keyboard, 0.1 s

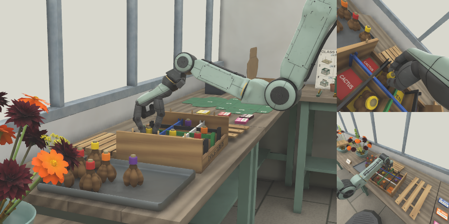R -62 378 1574, 0 100 0, -100 0 8, 16, tips 19 36 149, 31 74 150, 8 70 150, -13 52 68. Base. Camera 467, 0 20 98, 100 -1 0

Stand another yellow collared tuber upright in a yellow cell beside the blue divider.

> z3 middle 0 1 0
